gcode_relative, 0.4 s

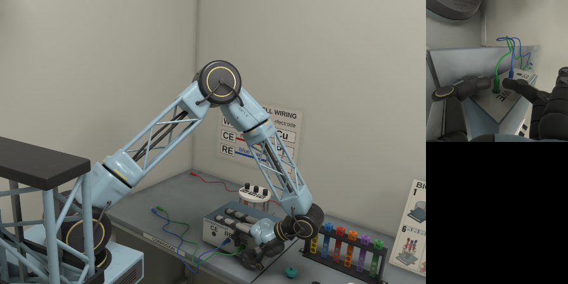R 483 -272 852, 11 75 -65, 12 64 76, 20, tips 0 -23 158, 30 123 158, 0 20 160, -30 124 158. Base. Camera -601 -666 1597, 86 40 -31, 44 -90 5

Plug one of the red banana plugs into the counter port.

G91 G1 X0.1 Y-0.1 Z1.8
